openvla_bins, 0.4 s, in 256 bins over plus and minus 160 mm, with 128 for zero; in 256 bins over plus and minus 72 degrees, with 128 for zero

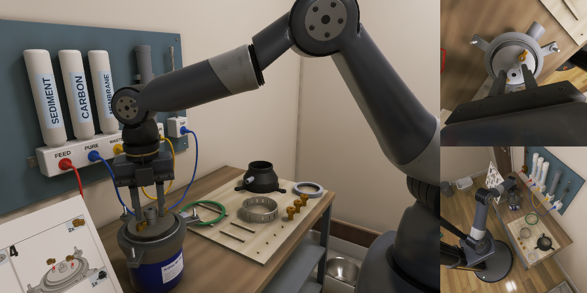R -147 136 566, 4 95 30, 97 -11 24, 36. Base. Camera 457, -4 -96 -29

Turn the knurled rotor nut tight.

128 128 128 130 165 140 0 128 128 128
